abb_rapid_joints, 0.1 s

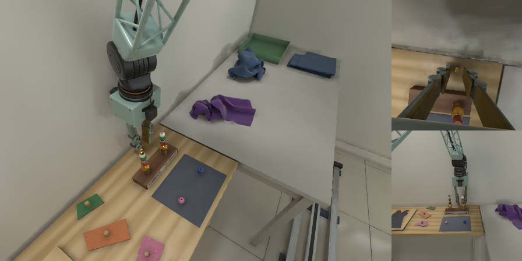R joints 16 57 84 4 32 -18, 941 -240 45, 13 0 -99, 0 -100 0, 35. Torso joints 156. Camera 571 47 585, 31 -60 -73, -86 -50 5
MoveAbsJ [15.5,57.1,84.1,3.8,31.8,-18.5], vmax, fine, tool0;
g_MoveTo 35.3;
Set_torso [155.8];

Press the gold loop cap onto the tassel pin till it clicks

MoveAbsJ [15.5,57.9,84.1,3.9,30.8,-18.6], vmax, fine, tool0;
